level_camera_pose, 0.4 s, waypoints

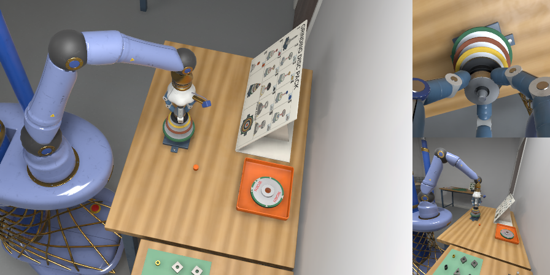R 15 1253 846, 0 100 1, -87 0 -49, 30, tips 0 -22 146, 21 8 146, -19 15 146. Base. Camera 1402, 7 86 51, 100 -8 0
R504813462500600501413500451030t500500500i500500500m500500500 B500500500

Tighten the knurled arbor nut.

R504813461500600500412500452028t500499500i501500500m499500500
